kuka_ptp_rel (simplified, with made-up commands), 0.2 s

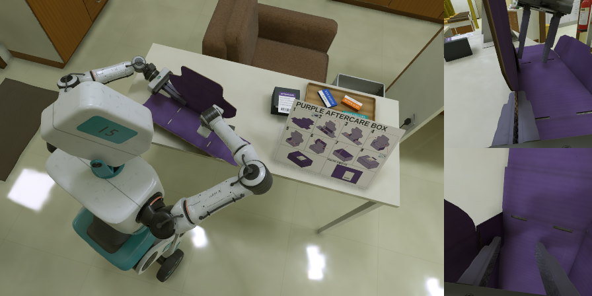R joints 119 33 -118 109 -82 52 -23, 498 -69 41, 30 26 -92, -94 -5 -32, 59. L joints 63 50 -68 81 -41 60 -78, 535 101 41, 7 -93 -36, -100 -7 1, 3. Torso joints 273. Base. Camera -35 -457 1165, 38 22 -90, 59 -81 5

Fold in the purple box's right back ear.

R: PTP_REL {A1 1.62, A2 1.54, A3 2.69, A4 -0.67, A5 6.89, A6 4.98, A7 -3.87}
R: GRIP(59.6)
L: GRIP(0.0)
